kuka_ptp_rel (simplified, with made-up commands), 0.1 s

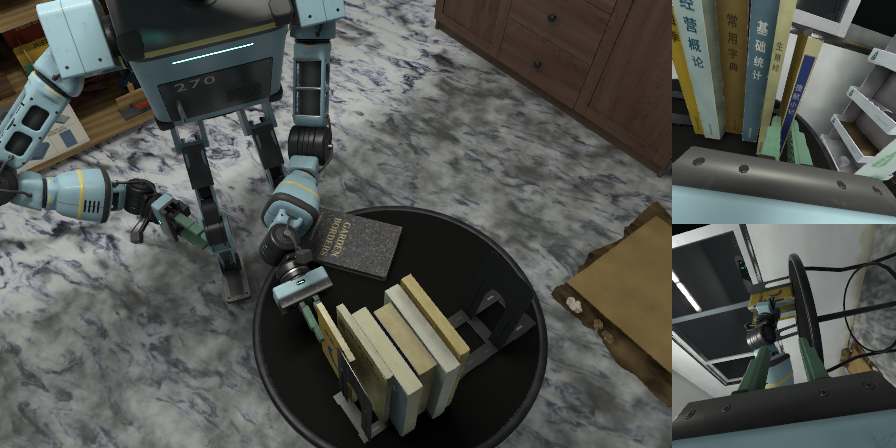R joints 66 57 -110 123 -84 -62 31, 365 -145 65, 84 54 -1, 0 -1 -100, 41. L joints 58 -12 -28 68 -59 -43 -116, 714 37 106, 97 13 -21, 13 -99 0, 10. Torso joints 374. Base. Camera 1188 -82 1100, -57 19 -80, 35 94 -3

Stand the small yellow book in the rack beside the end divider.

L: PTP_REL {A1 1.78, A2 -0.27, A3 0.29, A4 -2.80, A5 -0.44, A6 0.71, A7 1.34}
L: GRIP(0.8)
